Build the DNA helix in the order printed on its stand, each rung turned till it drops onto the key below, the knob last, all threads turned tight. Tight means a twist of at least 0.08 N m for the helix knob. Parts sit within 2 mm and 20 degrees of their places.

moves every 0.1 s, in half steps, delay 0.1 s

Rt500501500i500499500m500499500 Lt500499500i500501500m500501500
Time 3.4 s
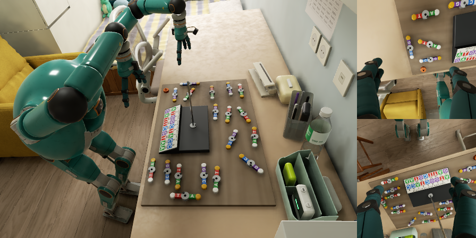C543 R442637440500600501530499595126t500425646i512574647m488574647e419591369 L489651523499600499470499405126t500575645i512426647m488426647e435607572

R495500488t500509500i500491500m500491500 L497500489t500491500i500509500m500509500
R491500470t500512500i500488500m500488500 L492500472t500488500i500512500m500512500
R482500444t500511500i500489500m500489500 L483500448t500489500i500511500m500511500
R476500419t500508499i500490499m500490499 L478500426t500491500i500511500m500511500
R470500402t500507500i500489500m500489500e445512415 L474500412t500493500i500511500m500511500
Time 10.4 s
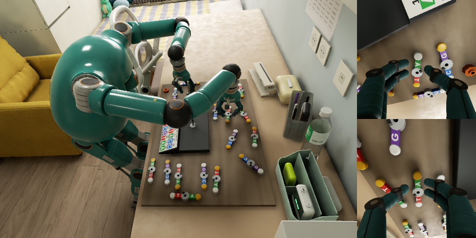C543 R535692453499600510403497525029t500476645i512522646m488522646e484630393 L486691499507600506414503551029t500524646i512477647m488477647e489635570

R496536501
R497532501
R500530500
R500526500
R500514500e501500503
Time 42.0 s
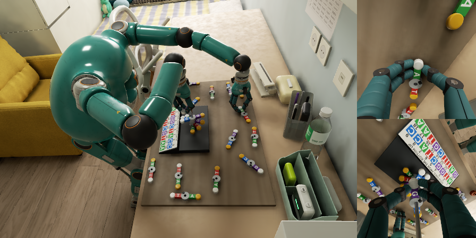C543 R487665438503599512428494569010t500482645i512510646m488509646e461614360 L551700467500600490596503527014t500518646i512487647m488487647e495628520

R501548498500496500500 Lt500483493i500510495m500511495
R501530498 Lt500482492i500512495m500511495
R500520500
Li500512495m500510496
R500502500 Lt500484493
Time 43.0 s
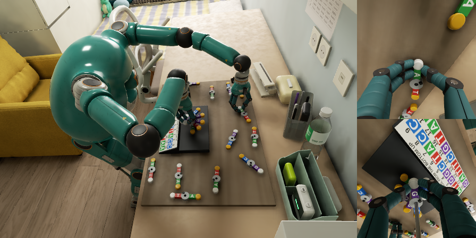C543 R487680438502599512425494566011t500482646i512510646m488509646e462621359 L551700467499600490596504527010t500516645i512488646m488489646e495628520

Rt500498500i500502500m500502500 L480450489500542500500
R499498497500498500500t500497500i500503500m500504500 L462458480499574502500
R490486486t500496500i500504500m500505500 L457450471500592500500
R478474470500498500500t500493499i500511500m500511500e467468477 L457436465500598500500
R473478445500492500500t500496499 L456428461500600500500
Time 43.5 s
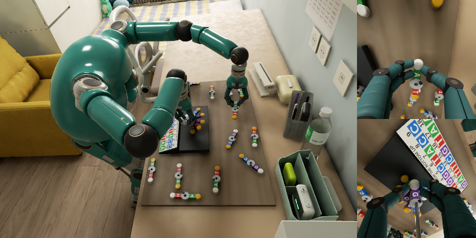C543 R486679436502599512424494565019t500477646i512514646m488514646e460620358 L543686462494600492595503470010t500516645i512488646m488489646e495621522

R475492421500482500500t500500499i500507500 L454428460500600500500
R480510399500472500500t500502500i500503500 L454430460502600501500
R486520386498466499500 L456428461500600500500
R487526382498464499500 L454428460500600500500
R487526382498462499500 L453428462500600500500
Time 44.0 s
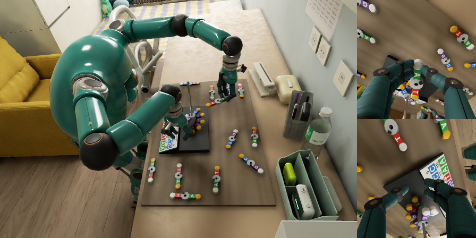C543 R480679413501599512413495550029t500476645i512523647m488522646e437611345 L531668453491600499539503408010t500516645i512488646m488489646e492611514

R487526384498462499500 L455428463500600500500
R489528385498462499500 L455428463501600503500
R487528389498464499500 L454428460502600501500
R488528400499468497500 L454430460500600500500
R494536435499480497500 L455430463500600500500
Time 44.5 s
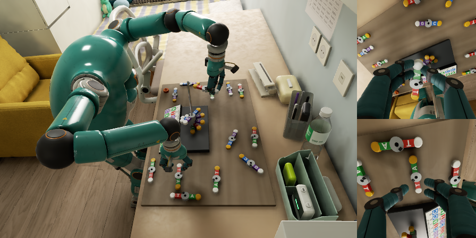C543 R477687378497599510401496514029t500476645i512523647m488522646e416602342 L517645441495600508439504421010t500516645i512488646m488489646e486600503

R498540472498490499500 L455430463499598502500
R500526494 L453438462499590502500
R500510500 L451450461500576500500
L453476462500546500500
L460498468500518500500t500485494i500513494
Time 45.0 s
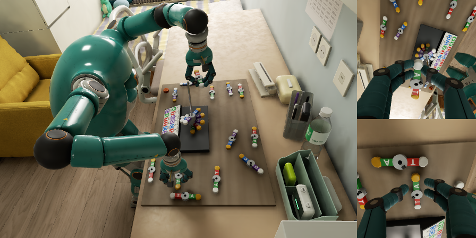C543 R476694372497600509400497507029t500476645i512523647m488522646e415602342 L504629431503600509401503490010t500516645i512488646m488489646e478591494

R500500500 L478506483
hold
hold
L500500500
R500502500
R500514500 L494500506
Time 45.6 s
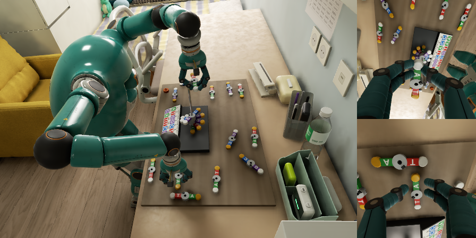C543 R476694372497600509400497507029t500476645i512523647m488522646e415602342 L500630428503600509400503493010t500516645i512488646m488489646e476590491

R500530500500498500500 L485500514503500499500
R500534500 L478500522e514486534
R500530500 L475500526501500498500e514476542
R500518500 L478502522e510480533
L485502514503500499500
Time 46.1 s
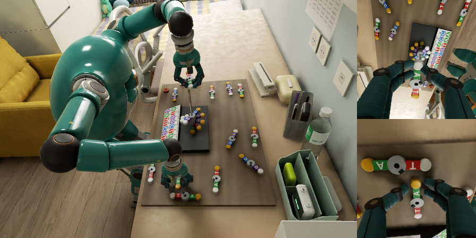C543 R476701372498600509400497506028t500477645i512523647m488522646e417605341 L495630433504599510400505494010t500516645i512488646m488489646e479587498

L494504506502500501500
Rt500499501 L499506502
L500508500
Rt500498501 L501508498
L501510498
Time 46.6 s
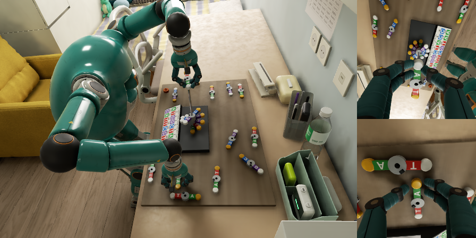C543 R476701372498600509400497506028t500477645i512523646m488522646e417605341 L494632434504599511400505494010t500516645i512488646m488489646e480587501

L501510498
L501506498
Rt500497501
hold
hold
Rt500504500i500495500m500496500 L500512500500502500500
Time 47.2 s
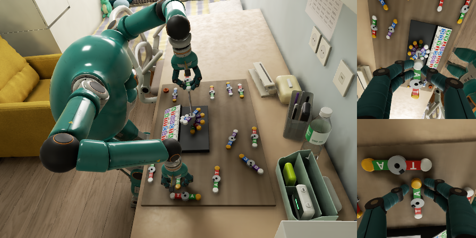C543 R476701372498600509400497506028t500477645i512523646m488522646e417605341 L494633434504599511400505494010t500516645i512488646m488489646e480587501

L500526500
Rt500505500 L500540500502504501500
Rt500505500i500495500m500496500 L497550501
Rt500505500i500495500m500496500 L498566499500506500500
Rt500506500i500495500 L498580499500508500500
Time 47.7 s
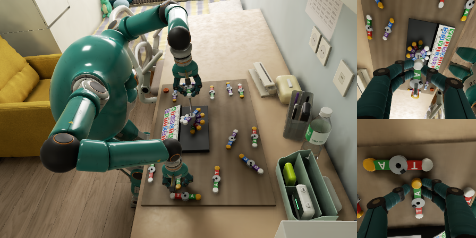C543 R477701372498600509400498506021t500479646i512517647m488518646e417605341 L493643434504599511400505497010t500516645i512488646m488489646e482591502

Ri500495500m500496500 L498588499500506500500
Rt500507499i500495500m500496500 L498590499500506500500
Rt500508499i500495500 L496588501500508500500
Rt500503499i500499500m500496501 L496582501500506500500
Rt500504498i500498499m500500501 L498564499500504500500
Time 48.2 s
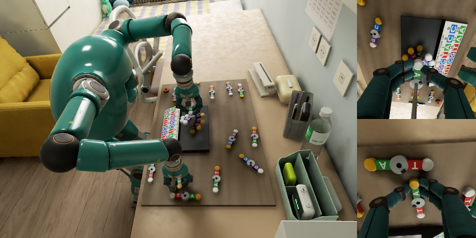C543 R477700372499600509400498506014t500481647i512512647m488513646e417605342 L493668434505599511400505504010t500516645i512488646m488489646e487604503

Rt500510496i500494497m500496498 L500542500500504500500
Rt500516494i500490496m500492496 L500526500
Rt500520492i500487495m500489495 L498518499
R496504501
Rt500517493i500487495 L500502500
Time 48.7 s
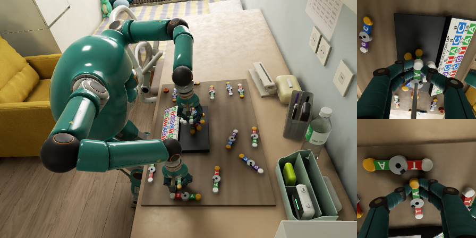C543 R476701372498600509400498506011t500483645i512511646m488511646e417605341 L492677434505599511400505506010t500516645i512488646m488489646e488610502

hold
hold
R496482501 Lt500492497i500507497m500505498
R496458505499504502500 L500502500t500501500i500501500m500501500
R500436525500524500500 Lt500502500i500499500m500498500
R501426549500546500500 L501498498t500503500i500497500m500497500
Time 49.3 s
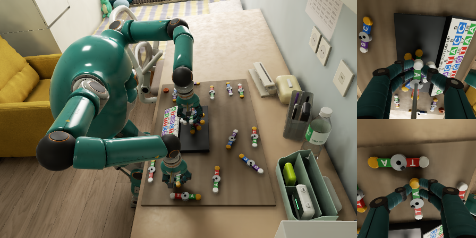C543 R476695373498600509401497510011t500483645i512512647m488511646e416603342 L492677434505599511400505506013t500518645i512487646m488488646e488610502

R503422570500564500500 L499486483t500503500i500496500m500496500
R502422585500578500500 L505472470t500507500i500491500m500491500
R502422591502584501500 L537472484t500505500
R503424589502586501500 L570478510t500503500m500493500
R504426587501582503500e556514503 L588490539
